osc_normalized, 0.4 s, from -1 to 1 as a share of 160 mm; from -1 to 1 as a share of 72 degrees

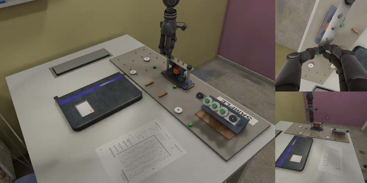R 732 -691 149, -2 1 -100, -96 29 3, 12, tips 0 -19 177, 15 16 178, -15 17 178. Base. Camera -230 -836 705, 72 25 -65, 27 -96 -7

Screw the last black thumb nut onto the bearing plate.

[-0.005, -0.006, -0.001, 0.000, -0.001, -0.596, 1.00, 0.000, 0.000, 0.000, 0.000, 0.000, 0.000, 0.000, 0.000, 0.000, 0.000, 0.000, 0.000]
